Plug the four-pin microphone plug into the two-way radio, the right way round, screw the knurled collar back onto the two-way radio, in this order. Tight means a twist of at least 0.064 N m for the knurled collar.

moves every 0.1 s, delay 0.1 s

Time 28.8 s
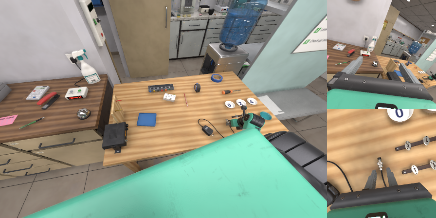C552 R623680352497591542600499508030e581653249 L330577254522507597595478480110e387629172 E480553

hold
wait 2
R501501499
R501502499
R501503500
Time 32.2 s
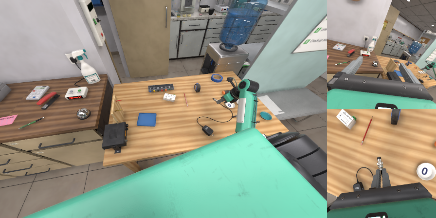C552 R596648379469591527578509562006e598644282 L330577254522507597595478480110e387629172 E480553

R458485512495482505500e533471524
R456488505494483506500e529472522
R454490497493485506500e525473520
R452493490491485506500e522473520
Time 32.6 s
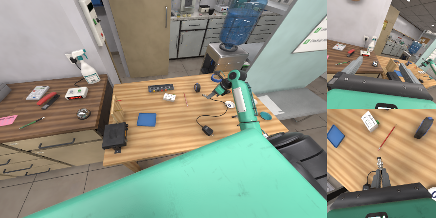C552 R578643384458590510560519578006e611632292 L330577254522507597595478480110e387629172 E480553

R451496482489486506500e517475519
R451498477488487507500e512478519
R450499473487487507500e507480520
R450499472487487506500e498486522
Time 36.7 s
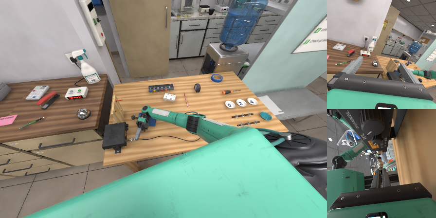C552 R458666316475503403500600503006e545630322 L331577254522507597595478480110e388629172 E480553

hold
hold
hold
R500500500499500501500
R498500499500500501500
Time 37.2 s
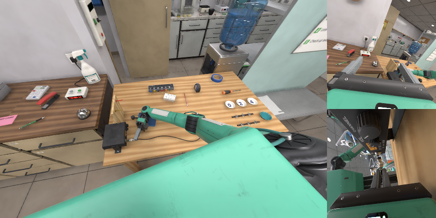C552 R457667316474505403500600505006e544630322 L331577254522507597595478480110e387629172 E480553

R497499499
R497499498
R498498498
hold
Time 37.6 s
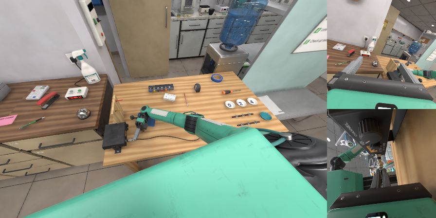C552 R456667316474505403500600505006e543629322 L331577254522507597595478480110e387629172 E480553

hold
R499499497
R499499496
R498500496
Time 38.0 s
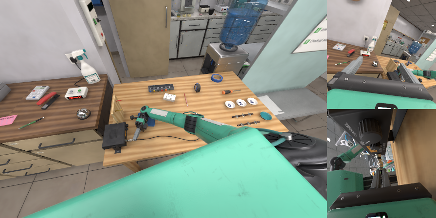C552 R456667316475505403500600505006e543629322 L330577254522507597595478480110e387629171 E480553

R498500497
R498500498
R497500499
R497500500
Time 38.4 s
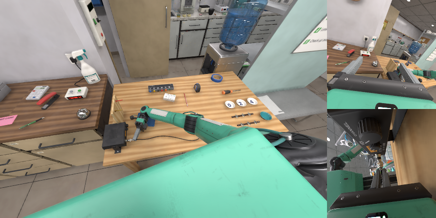C552 R456667316475505403500600505006e542629322 L330577254522507597595478480110e387629172 E480553

hold
R497499499
hold
R497498498
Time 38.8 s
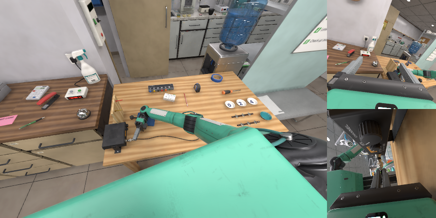C552 R455667316475505403500600505006e541629322 L330577254522507597595478480110e387629172 E480553

hold
R497498497
R496499496
hold
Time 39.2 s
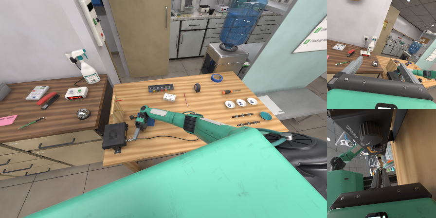C552 R455667316475505403500600505006e541629322 L330577254522507597595478480110e387629171 E480553

hold
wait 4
R498499497
R500498497
hold
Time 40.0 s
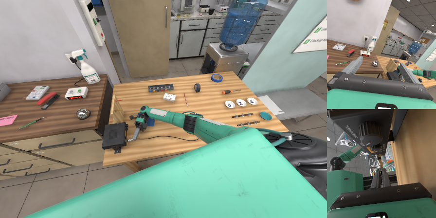C552 R455667316475505403500600505006e541629322 L330577254522507597595478480110e387629171 E480553

R500497498
R499497498
R499497497
hold
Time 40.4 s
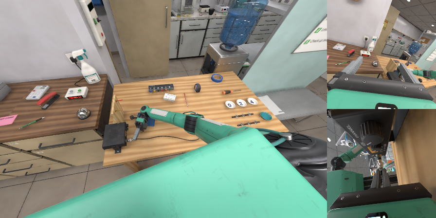C552 R456666316474505403500600505006e543629322 L331577254522507597595478480110e387629171 E480553

R500499497
R499500497
R499500498
R499499499
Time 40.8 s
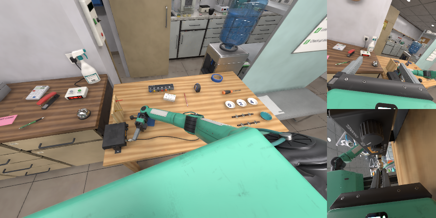C552 R455667315474504403499600505006e542630322 L331577254522507597595478480110e387629171 E480553

R498499500
hold
R498498499
hold
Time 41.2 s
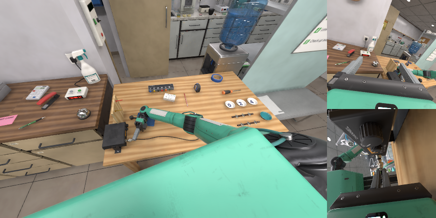C552 R455667316475504403499600505006e541629322 L330577254522507597595478480110e387629172 E480553

R498499498
hold
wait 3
R496499498
R496499497
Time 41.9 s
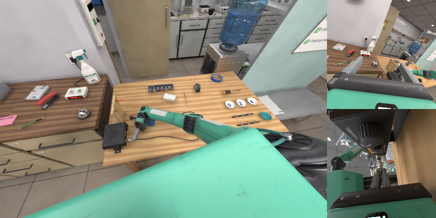C552 R455667316475504403499600505006e541629322 L330577254522507597595478480110e387629172 E480553

R495499497
hold
R495499498
hold
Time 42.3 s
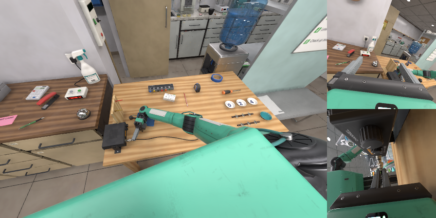C552 R454667316475504403499600505006e540629322 L330577254522507597595478480110e387629171 E480553

R494498497
hold
hold
R497499498
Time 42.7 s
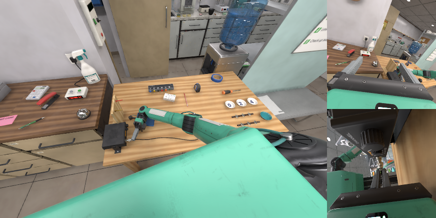C552 R454667315475504403500600505006e540629322 L330577254522507597595478480110e387629172 E480553

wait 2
R499499498
R501499499
R502499499
R503499499
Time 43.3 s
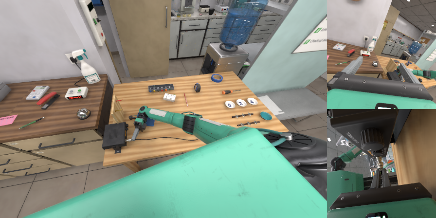C552 R454667315475504403499600505006e541629322 L330577254522507597595478480110e387629172 E480553

hold
hold
hold
R502499499500499500532
hold
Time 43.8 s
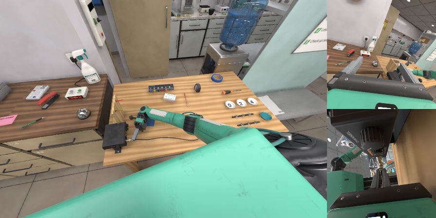C552 R454667315474504404499600505006e542629321 L331577254522507597595478480110e388629171 E480553

hold
R502499500
R502499499504500501500
R502500499512500503500
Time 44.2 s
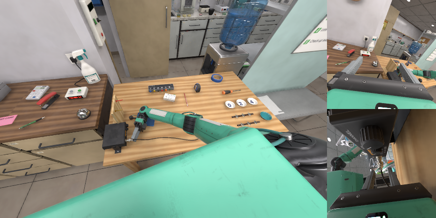C552 R454667315475504403499600505038e541629322 L331577254522507597595478480110e388629172 E480553

R502500499517501504500
R502499499519501504500
R502500499519501503500e519492511
R501500500519501504500
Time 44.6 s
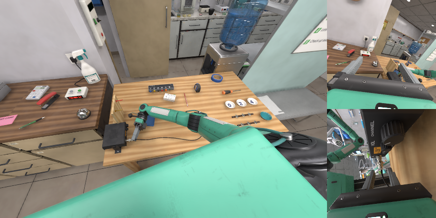C552 R455667315474524407495596526038e549628324 L331577254522507597595478480110e388629172 E480553

R501500500519500504500
R501500499519500504500
R502500499519501504500
R502500499519501504500
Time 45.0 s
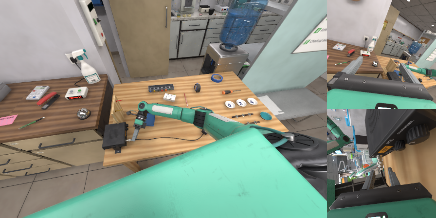C552 R455667315471547417490585552038e556625328 L331578254522507597595478480110e388629172 E480553

R501499500518501504500
R501500500518500504500
R501501500519500503500
R499500499520499502500
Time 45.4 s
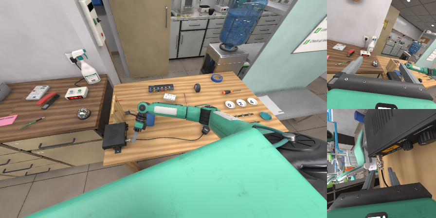C552 R455668315467567433487567573038e563623330 L331578254522507597595478480110e388629172 E480553

R498500499520499501500
R497500499519499501500e500490509
R497500499520499501500
R497500500520499501500e497515487
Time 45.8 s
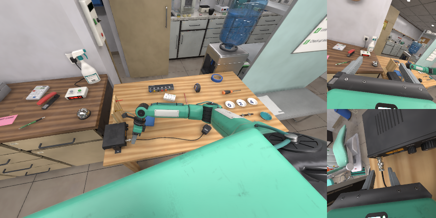C552 R454668315467583454484543589038e565619334 L331578254522507597595478480110e387629172 E480553

R497499500520499501500e495535469
R498500499519500501500e494537465
R498500501520500501500e493529470
R498500501520500500500e492522474
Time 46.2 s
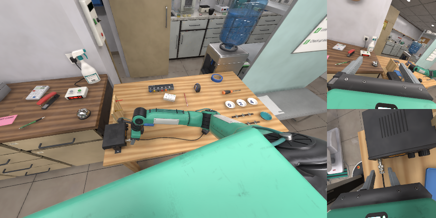C552 R452668316466592479483515597038e563628325 L331577254522507597595478480110e387629172 E480553

R497500500520500500500e492518477
R497500500521501501500e493516480
R498500500521501501500e494514481
R498500501520501501500e494514480
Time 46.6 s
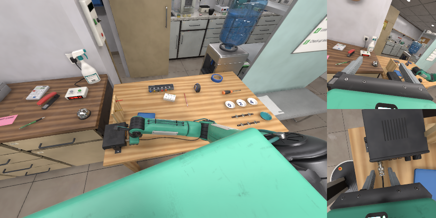C552 R450669316465593507483486597038e561637315 L331578254522507597595478480110e388629172 E480553

R497500501520501501500e493516475
R497499500520501501500e493518469
R499498500516501500500e495514473
R500499500508501500500
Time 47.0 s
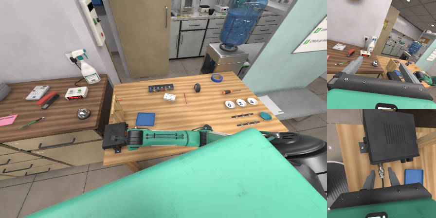C552 R449669317464587534484458589038e558643305 L331577254522507597595478480110e387629172 E480553

hold
hold
hold
R501499499
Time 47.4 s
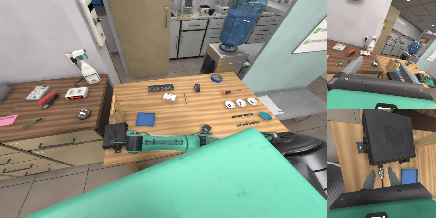C552 R449669317465584541484452586038e558645301 L331578254522507597595478480110e388629172 E480553

hold
hold
R502501499e500503495
R503502499500500500497e501505491
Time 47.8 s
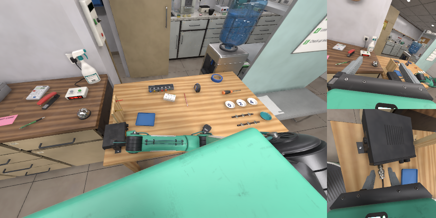C552 R448669317465584541484452586038e558645301 L331578254522507597595478480110e388629172 E480553

R503502499e500504493
R502500499500500500497
R501499500
R501499500500500500497
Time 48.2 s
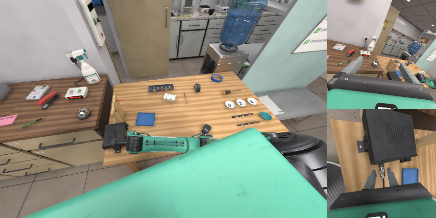C552 R449669317465585540484452586032e558646299 L331577254522507597595478480110e387629172 E480553

hold
R501499500500500500497
hold
R501499499501500500497
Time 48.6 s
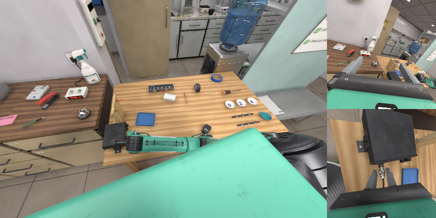C552 R449669317465585540484452587026e558646299 L331577254522507597595478480110e387629172 E480553

hold
R501499499500500501497
hold
R501500499500500500497
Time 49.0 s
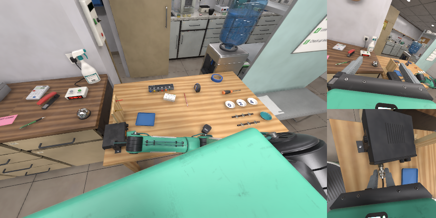C552 R449669317465584541484452586020e558646299 L331577254522507597595478480110e387629172 E480553

hold
R501500499500500500497
hold
hold
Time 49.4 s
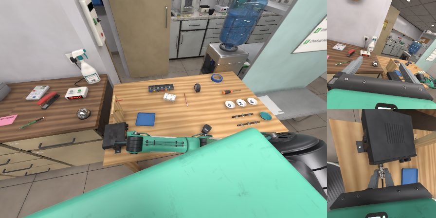C552 R449669317465584541485452586018e558646299 L331577254522507597595478480110e387629172 E480553

R500499498e497502495
R498499498e495504491
R497499498e494504489
R497499498e494504488
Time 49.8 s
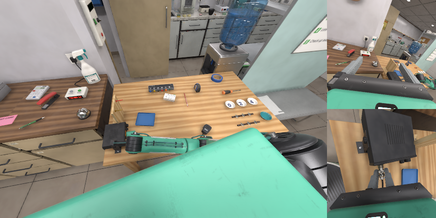C552 R448669317465584541485452586018e558647297 L331577254522507597595478480110e387629172 E480553

R497499498e494505488
R497500498499500500500e493505488
R498500498493500499500e490505485
R500500497487500498500e486506481
